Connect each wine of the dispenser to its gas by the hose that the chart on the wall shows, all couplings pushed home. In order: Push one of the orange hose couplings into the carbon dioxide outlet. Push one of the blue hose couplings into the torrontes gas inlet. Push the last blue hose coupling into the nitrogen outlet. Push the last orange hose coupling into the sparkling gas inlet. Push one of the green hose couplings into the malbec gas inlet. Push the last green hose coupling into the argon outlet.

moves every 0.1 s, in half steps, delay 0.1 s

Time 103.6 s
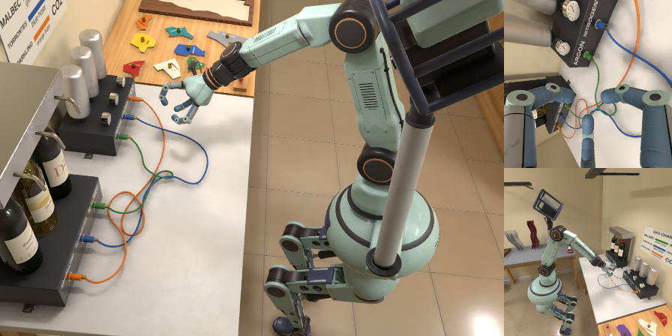C548 R465725493429570488571569483040t500472633i524514632m476514632e571627469

done
